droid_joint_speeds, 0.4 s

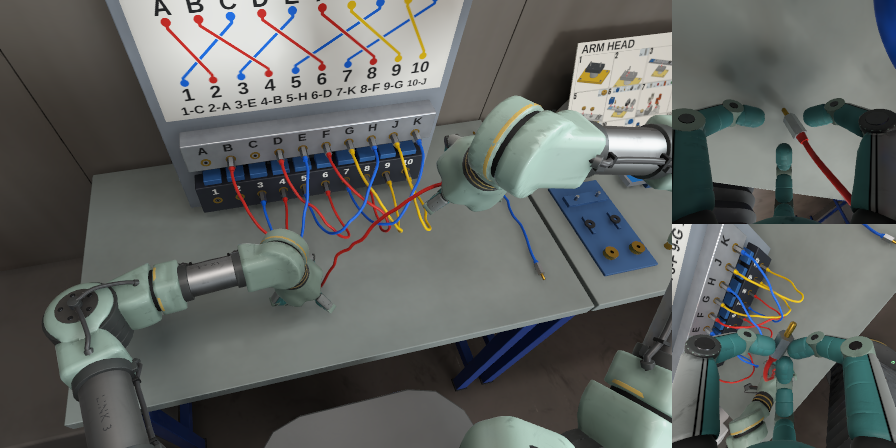R joints 129 41 -89 122 142 -126 -55, 449 -203 1209, 49 -15 -86, -87 0 -50, 12, tips 0 -18 133, 10 7 132, -11 7 131. L joints 81 24 -90 110 98 -91 -89, 477 16 880, 16 -21 -96, 91 -35 23, 42, tips 0 29 133, 25 -14 132, -25 -15 132. Torso joints 354. Base. Camera 94 76 1698, 55 -16 -82, -23 -97 3

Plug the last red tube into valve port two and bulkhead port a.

[0.00, 0.00, 0.00, 0.00, 0.00, 0.00, 0.00, 1.00, 0.000, 0.000, 0.000, 0.000, 0.000, 0.000, 0.000, 0.000, 0.000, -0.02, -0.09, -0.02, -0.09, -0.03, 0.01, 0.00, 0.70, 0.000, 0.000, 0.000, 0.000, 0.000, 0.000, 0.000, 0.000, 0.000, 0.000, 0.000, 0.000, 0.000]
